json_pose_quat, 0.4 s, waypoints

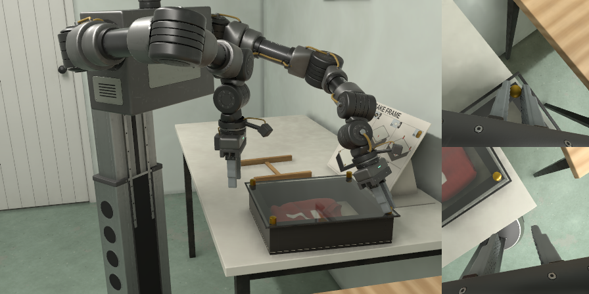R 402 -100 212, 0 0 -100, 44 -90 0, 49. L 698 177 104, 50 -2 -87, -5 -100 0, 17. Base. Camera 1066 -993 639, -59 75 -29, 79 61 -4
{"right": {"position": [0.402, -0.100, 0.212], "rotation": [0.001, -0.974, -0.225, -0.001], "gripper": 0.049}, "left": {"position": [0.698, 0.177, 0.104], "rotation": [0.005, 0.966, -0.023, 0.257], "gripper": 0.017}, "base": [0.000, 0.000, 0.000]}

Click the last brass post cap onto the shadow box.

{"right": {"position": [0.405, -0.100, 0.212], "rotation": [0.001, -0.974, -0.225, 0.000]}, "left": {"position": [0.699, 0.179, 0.098], "rotation": [0.004, 0.968, -0.024, 0.250], "gripper": 0.007}}
